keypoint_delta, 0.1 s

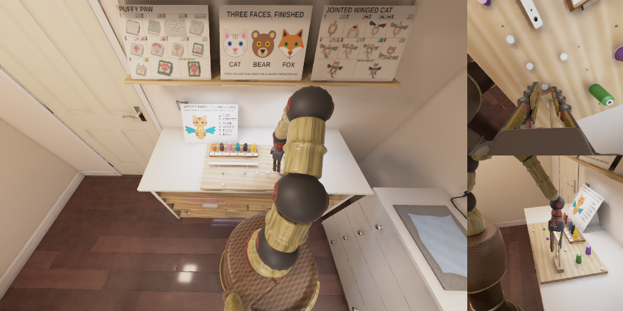R 288 860 557, 15 99 -8, 47 0 88, 28. Base. Camera 1812, 0 80 61, 100 0 0

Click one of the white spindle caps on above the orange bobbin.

R502508496504500500502500502 B500500500
